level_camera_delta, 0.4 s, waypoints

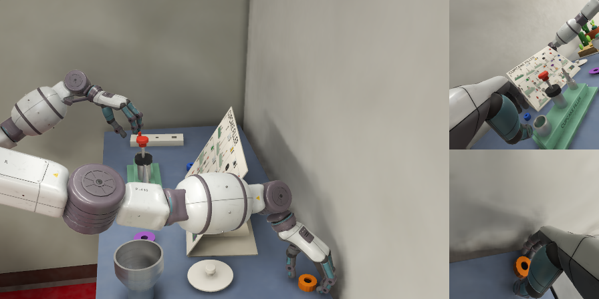R 245 890 1011, 0 100 1, 85 0 -53, 64, tips 21 16 153, 34 100 155, 9 100 155. L -322 755 1615, 44 89 -14, -85 46 26, 37, tips 21 -29 153, 34 -86 155, 9 -86 155. Base. Camera 914, 1 45 89, 100 -3 0

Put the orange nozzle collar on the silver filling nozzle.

R501499501500500500501t500500500i500500500 L500500500t500501500 B500500500
